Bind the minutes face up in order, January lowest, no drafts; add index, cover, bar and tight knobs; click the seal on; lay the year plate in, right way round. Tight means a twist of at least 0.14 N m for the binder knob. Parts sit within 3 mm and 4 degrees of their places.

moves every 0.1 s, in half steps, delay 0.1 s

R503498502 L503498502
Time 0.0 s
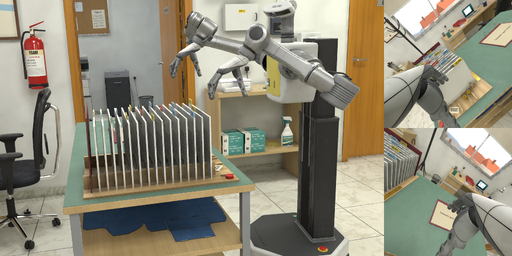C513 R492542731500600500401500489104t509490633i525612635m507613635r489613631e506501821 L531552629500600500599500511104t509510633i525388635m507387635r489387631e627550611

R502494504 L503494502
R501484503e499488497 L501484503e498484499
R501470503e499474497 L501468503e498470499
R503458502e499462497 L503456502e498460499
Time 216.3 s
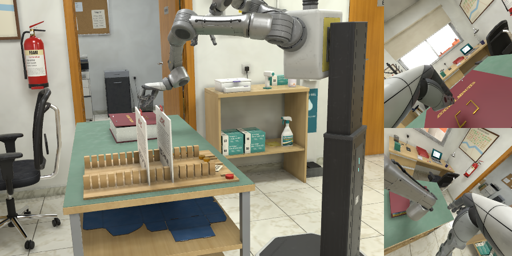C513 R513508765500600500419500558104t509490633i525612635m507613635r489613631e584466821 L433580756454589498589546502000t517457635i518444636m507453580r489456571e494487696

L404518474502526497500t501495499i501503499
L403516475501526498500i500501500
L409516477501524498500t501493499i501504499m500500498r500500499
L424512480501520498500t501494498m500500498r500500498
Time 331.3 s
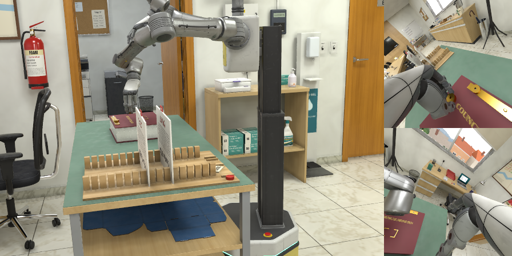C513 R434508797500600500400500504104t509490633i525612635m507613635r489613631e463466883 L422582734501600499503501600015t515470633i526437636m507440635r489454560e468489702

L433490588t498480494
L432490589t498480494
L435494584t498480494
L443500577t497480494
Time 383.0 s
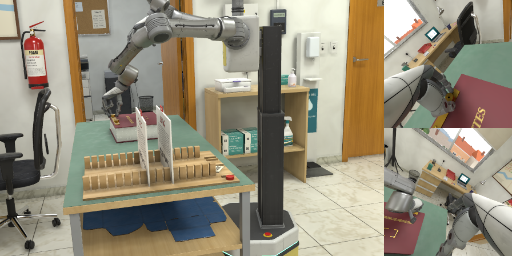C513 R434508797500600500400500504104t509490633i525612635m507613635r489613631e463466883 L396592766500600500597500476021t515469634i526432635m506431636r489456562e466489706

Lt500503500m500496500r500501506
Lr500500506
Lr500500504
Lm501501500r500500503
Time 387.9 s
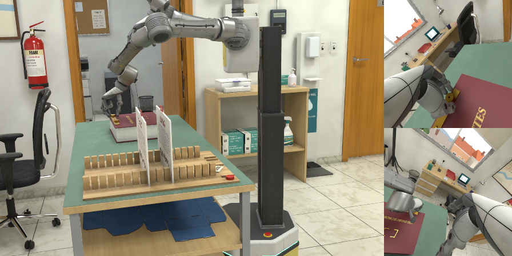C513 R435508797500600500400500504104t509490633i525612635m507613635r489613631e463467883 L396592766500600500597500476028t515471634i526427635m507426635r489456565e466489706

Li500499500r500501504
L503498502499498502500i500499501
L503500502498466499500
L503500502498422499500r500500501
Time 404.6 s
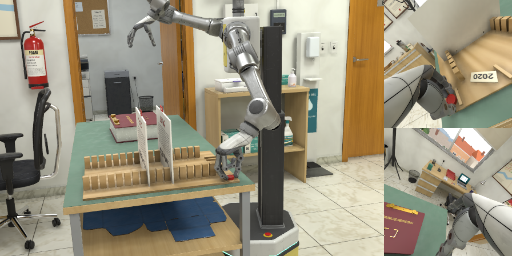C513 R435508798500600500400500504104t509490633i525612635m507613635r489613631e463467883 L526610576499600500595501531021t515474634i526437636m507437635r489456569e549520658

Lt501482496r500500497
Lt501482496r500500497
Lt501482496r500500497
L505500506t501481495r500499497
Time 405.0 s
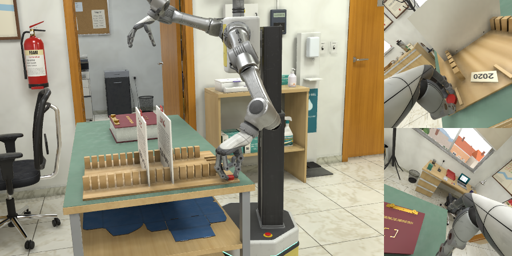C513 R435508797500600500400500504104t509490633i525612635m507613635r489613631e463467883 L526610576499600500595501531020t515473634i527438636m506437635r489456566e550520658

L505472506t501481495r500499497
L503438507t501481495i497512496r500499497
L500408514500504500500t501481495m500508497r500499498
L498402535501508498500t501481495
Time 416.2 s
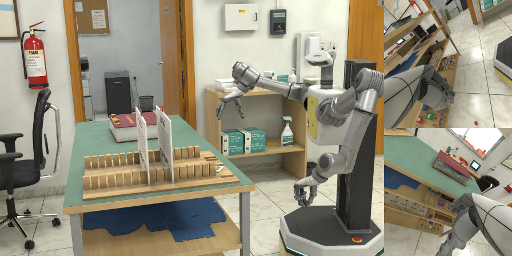C513 R546604777500600500400500504104t509490633i525612635m507613635r489613631e575562863 L611674652501600500575500434000t518456634i526445635m507446635r489455565e670548647

R503518502e499522497 L502516501e499524502
R503510502e499514497 L502512501
hold
hold
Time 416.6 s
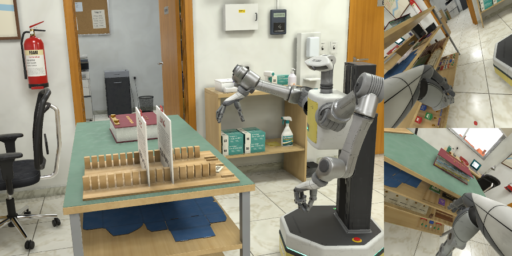C513 R546608777500600500400500504104t509490633i525612635m507613635r489613631e575567863 L611677652501600500575500434000t518456634i526445635m507446635r489455565e670553648

hold
hold
R502502501 L502500501
R502508501e499510497 L502506501e498512499
R502518501e499520497 L502516501e498522499
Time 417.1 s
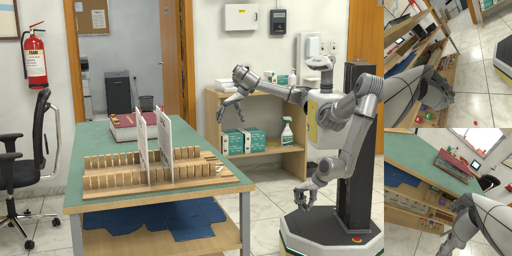C513 R546608777500600500400500504104t509490633i525612635m507613635r489613631e575567863 L611677652501600500575500434000t518456634i526445635m507446635r489455565e670553648

R501526503e499530497 L502526501e498532499
R501534503e498538499 L502536501e497540498
R503544502e498544499 L502546501e496548495
R503550502e498548499 L502550501e495552494
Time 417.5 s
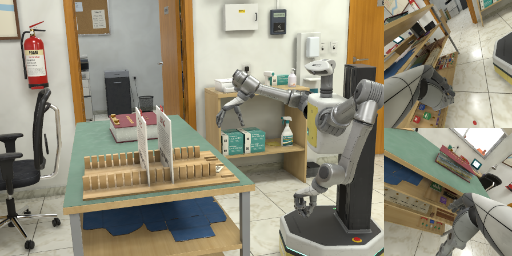C513 R546615777500600500400500504104t509490633i525612635m507613635r489613631e575573863 L612685652501600500575500434000t518456634i526445635m507446635r489455565e670559648

R502548501e498548499 L502546501e496548495
R502542501e499544497 L501540503e497544498
R502540501e499542497 L501538503e498544499
R503540502e499544497 L502540501e498546499
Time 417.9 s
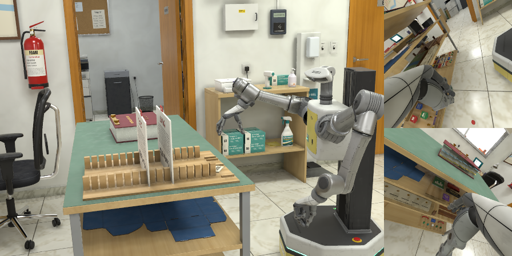C513 R546625777500600500400500504104t509490633i525612635m507613635r489613631e574583863 L611695652501600500575500434000t518456634i526445635m507446635r489455565e670569647

R501540503e498544499 L502540501e498546499
R501538503e499542497 L502538501e498542499
R502540501e499542497 L502540501e498544499
R503542502e499544497 L502540501e498546499
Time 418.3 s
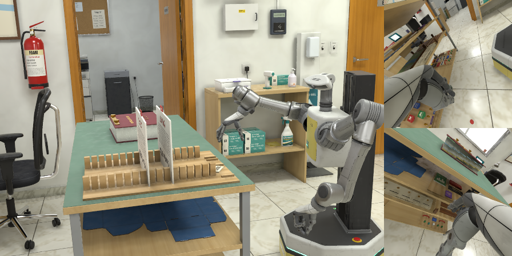C513 R546634777500600500400500504104t509490633i525612635m507613635r489613631e574592863 L611704652501600500575500434000t518456634i526445635m507446635r489455565e670578647

R502542501e499546497 L502542501e498546499
R502542501e499546497 L502542501e498546499
R502544501e499546497 L502544501e497548498
R502542501e498544499 L502540501e498546499
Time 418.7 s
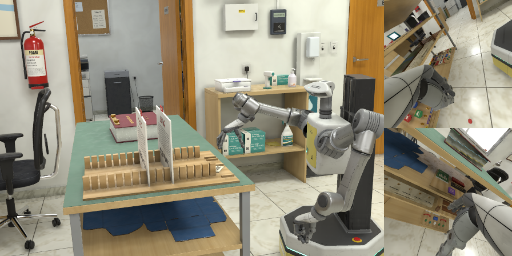C513 R546644777500600500400500504104t509490633i525612635m507613635r489613631e574601863 L612714652501600500575500434000t518456634i526445635m507446635r489455565e670588647

R502538501e499542497 L501538503e498544499
R502538501e499542497 L501538503e498544499
R502540501e498544499 L502540501e498544499
R502542501e498544499 L500540500e498546499
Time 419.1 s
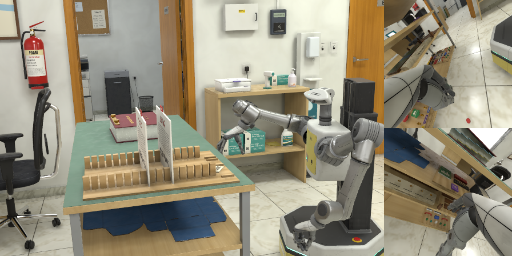C513 R546653777500600500400500504104t509490633i525612635m507613635r489613631e574610863 L612723652501600500575500434000t518456634i526445635m507446635r489455565e670597647

R502540501e498544499 L500540500e498544499
R501534503e501540498 L502534501e500540500
R501524503e501534498 L502524501e502532504
R503512502e501522498 L502512501e501520503
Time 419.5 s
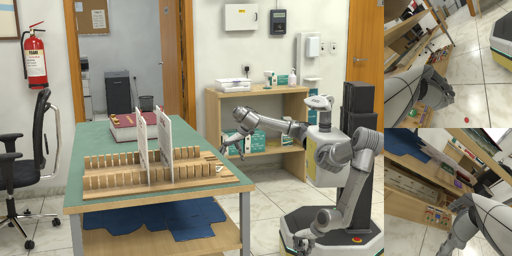C513 R546662777500600500400500504104t509490633i525612635m507613635r489613631e574619863 L612731652501600500575500434000t518456634i526445635m507446635r489455565e670606647

hold
hold
hold
hold
hold
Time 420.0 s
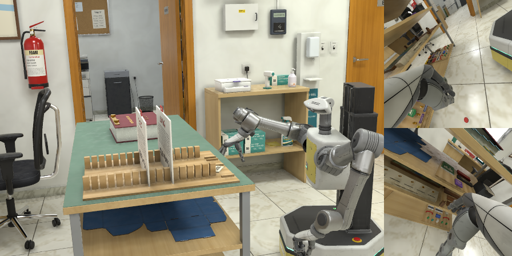C513 R547663777500600500400500504104t509490633i525612635m507613635r489613631e575622863 L612732652501600500575500434000t518456634i526445635m507446635r489455565e670608648

R502500501 L493530496i499502500m499500500
L485564490500498500500t499504500i501495501m500493501r500501502
L479588488500496500500t497515501i501485501m500487501r500501505
L476594486499496502500t497520500i500480500m500483499r500501505
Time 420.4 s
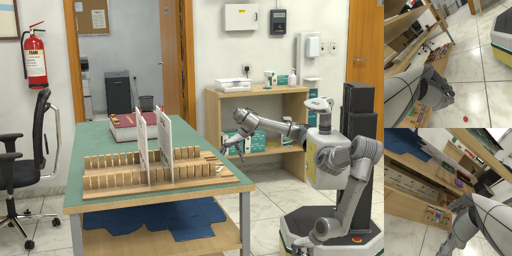C513 R547663777500600500400500504104t509490633i525612635m507613635r489613631e575622863 L609741650501600501575500434000t517457634i526443636m507443635r489456566e668614645

L474598485i500485500m500482500r500501504
L474598485497498501500i499490499m500488500
L474600485497496501500r500500501
L475600483497496501500
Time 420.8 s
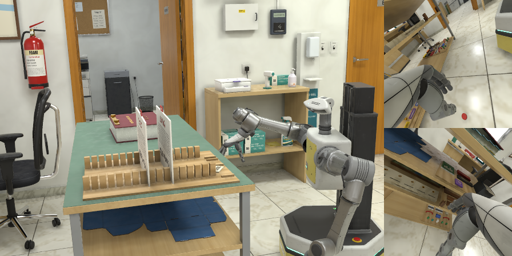C513 R547663777500600500400500504104t509490633i525612635m507613635r489613631e575622863 L604763647501600501577500436036t514475634i526424635m507423635r489457571e658632638

L475600483499496502500
L475600483498496503500
L474600485496496502500e461600505
L472596484497496501500e461598512
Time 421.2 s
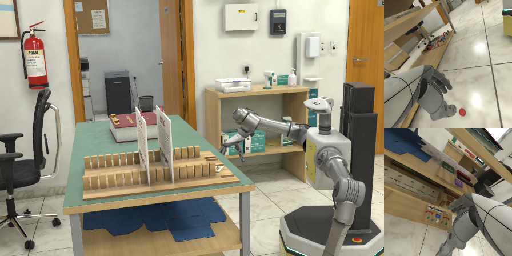C513 R547663777500600500400500504104t509490633i525612635m507613635r489613631e575622863 L598786643500600501579501438038t514476634i526422635m507422635r489457572e650653636

L474590485497496501500e464594517
L480582487
L483562489
L488542492497498501500
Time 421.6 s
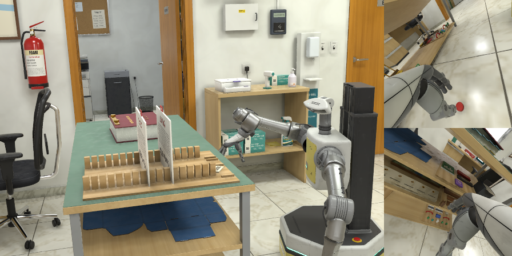C513 R547663777500600500400500504104t509490633i525612635m507613635r489613631e575622863 L593805640500600501580500440038t514476634i526422635m507422635r489457572e642673640

L496522495
L499508497
L500502500
L500500500499500502500
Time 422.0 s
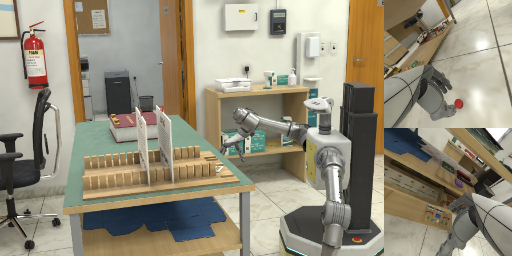C513 R547663777500600500400500504104t509490633i525612635m507613635r489613631e575622863 L592809639500600500580500440038t514476634i526422635m507422635r489457572e640680642

L500498500
hold
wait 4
L501496498
hold
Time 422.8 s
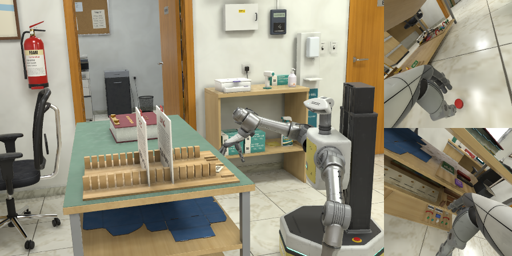C513 R547663777500600500400500504104t509490633i525612635m507613635r489613631e575622863 L592810639500600500580500440038t514476634i526422635m507422635r489457572e641680642

hold
hold
L494520501
L490542500
L493550500
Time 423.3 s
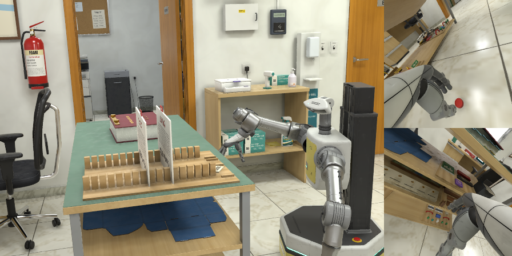C513 R547663777500600500400500504104t509490633i525612635m507613635r489613631e575622863 L592811639500600500580500441038t514476634i526422635m507422635r489457572e640682643

L497546501
L500538500
L503530499
L502522501
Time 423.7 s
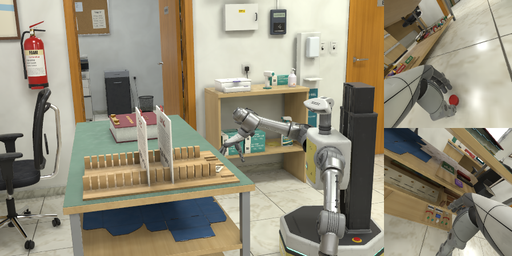C513 R547663777500600500400500504104t509490633i525612635m507613635r489613631e575622863 L590822639500600501580500440038t514476634i526422635m507422635r489457572e638694648

L500516500
hold
L500506500
Lt500497500i500503500m500503500
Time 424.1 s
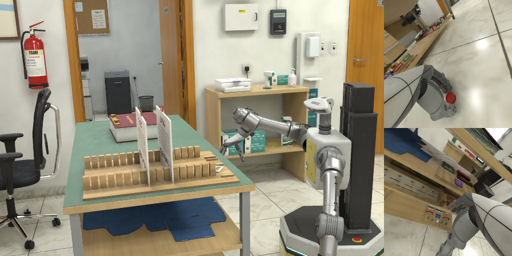C513 R547663777500600500400500504104t509490633i525612635m507613635r489613631e575622863 L591825639500600500580500440038t514476634i526422635m507422635r489457572e638698650

Lt501496500i500504500m500504500
hold
Li500505500m500505500
Lm500505500
hold
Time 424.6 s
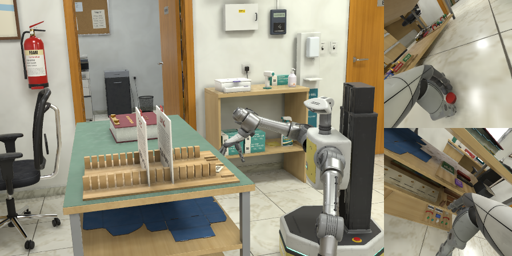C513 R547663777500600500400500504104t509490633i525612635m507613635r489613631e575622863 L591825639500600500581500441035t514476634i527423636m507427635r489457572e638698650

L502506501t501495500i499506500m500505500
Lm500505500
Li499507499m500505500
Lt501494500i499508499m500505500
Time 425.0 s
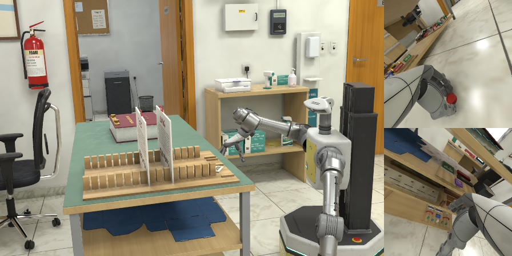C513 R547663777500600500400500504104t509490633i525612635m507613635r489613631e575622863 L590825639500600501580501441030t514475634i527424636m507433635r489457572e638698650

Li499509499m500505500
Lt501493500m500505500
Lt500499500i499507500m500500499
Li500505500m500500499
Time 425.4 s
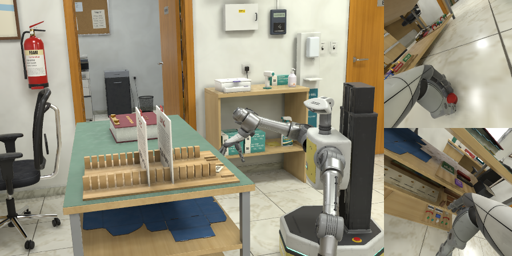C513 R547663777500600500400500504104t509490633i525612635m507613635r489613631e575622863 L591825639500600500580500441023t515473635i526433635m507436636r489457572e637698650

Li500505500
Lt501490498i500502499m500504499r500500499
Lt502482496i499504498m499507498r500500497
Lt503477494i499507497m499509497
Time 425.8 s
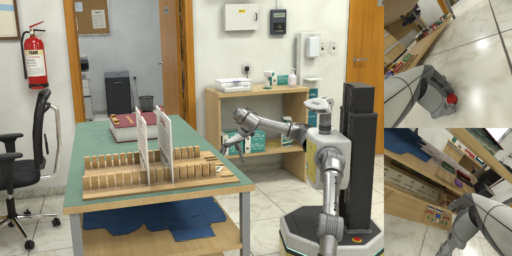C513 R547663777500600500400500504104t509490633i525612635m507613635r489613631e575622863 L590825639500600500581500441022t515474635i526434636m507437635r489457571e637698650

Lt502478495i498509497r500500497
Lt502480495r500500497
Lt502480495r500500497
Lt502480495r500500497
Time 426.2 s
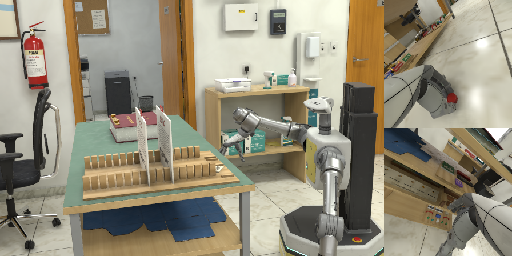C513 R547663777500600500400500504104t509490633i525612635m507613635r489613631e575622863 L591825639500600500580500441020t515472634i525434635m506438635r489457567e638698650

Lt502480495r500500497
L499502504t502480495r500499497
L499494504t502480495r500499497
L501480503t502480495
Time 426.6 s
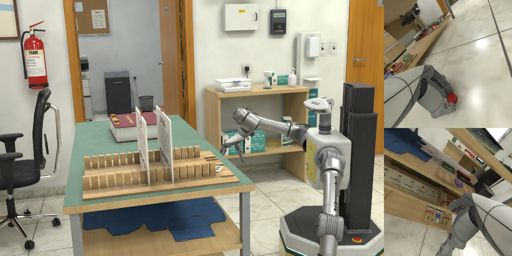C513 R547663777500600500400500504104t509490633i525612635m507613635r489613631e575622863 L591825639500600500580500440019t515472634i525434635m506438635r489456563e637698650

L500464500t501483496i499508498m500507497r500499498
L500458500t501486497i499507498m500506497e498458482
L500460500t500486497r499499499
L502470501t501485496r499498499
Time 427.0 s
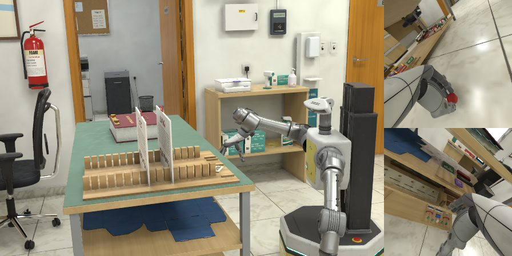C513 R547663777500600500400500504104t509490633i525612635m507613635r489613631e575622863 L590818639500600500580500440020t515471635i526434636m507437635r489455561e638691646

L500482500t500486497
Lt500486497
L500496500t500486497
Lt500486497
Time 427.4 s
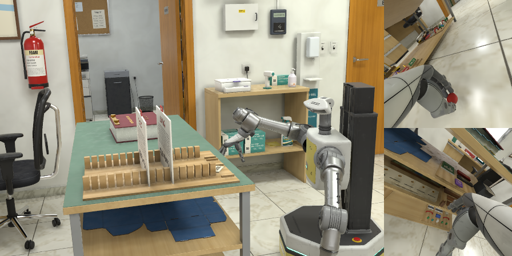C513 R547663777500600500400500504104t509490633i525612635m507613635r489613631e575622863 L591815639500600500580500440020t515472635i526434636m507437635r488453560e639687644

Lt500486497
Lt500486497
L499480504t500486497
L498446511t500486497
L495418514500502500500t500485496
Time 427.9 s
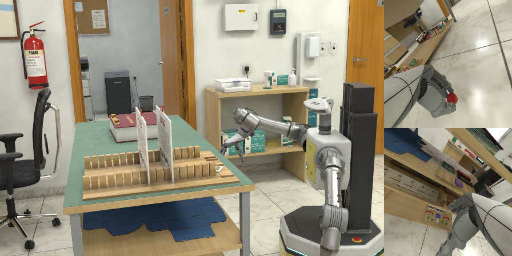C513 R546663777500600500400500504104t509490633i525612635m507613635r489613631e575622863 L590812640500600500580500441020t515472635i526434636m507437635r488453560e639685644

L496406517t500485496
L495400518502504501500t500483495i499508497m500507497
L494396520t500481495m500508497
L495398521t500481495i498509497m500509496
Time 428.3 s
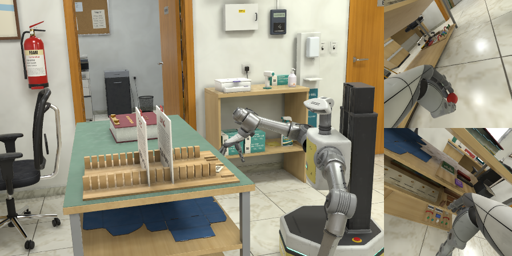C513 R547663777500600500400500504104t509490633i525612635m507613635r489613631e575622863 L589792643499600500579500439019t515471635i526434635m507437635r488453560e643666638

L497400519501502498500t500481495
L495398518501504498500t500481495m499509496
L495398521t500481495
L497400519503502499500t500481495
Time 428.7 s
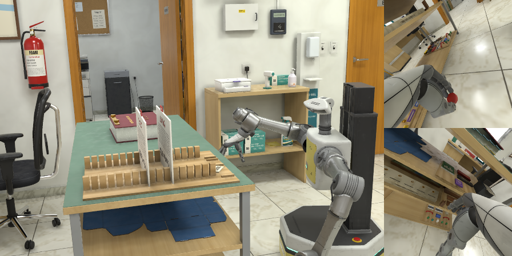C513 R547663777500600500400500504104t509490633i525612635m507613635r489613631e575622863 L588770647500600499578500437019t515471635i526434635m507437635r488453560e649647637

L495398518t500481495
L495400518503502499500t500481495
L495398521503504499500t500481495
L497400519t500481495
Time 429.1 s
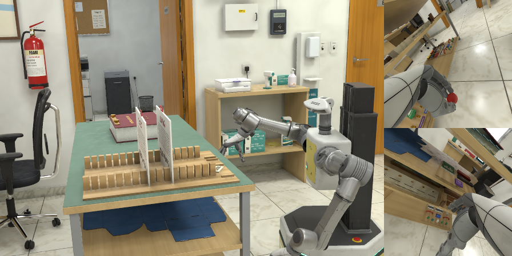C513 R547663777500600500400500504104t509490633i525612635m507613635r489613631e575622863 L586749651500600499577500436019t515471635i525434635m507437635r488453560e656632639

L498400518502502501500t500481495
L495398518502504501500t500481495
L495398518t500481495
L496408517501502498500t500481495e532468514
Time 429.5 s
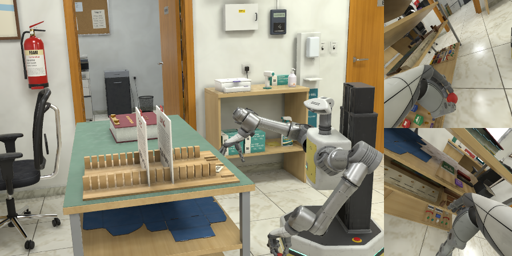C513 R547663777500600500400500504104t509490633i525612635m507613635r489613631e575622863 L585727655499600499576500434019t515471635i525434635m507437635r488453560e666620642

L495422514t500481495
L497448508t500481495
L501476503t500481495
Lt499484496i499508498m500508497
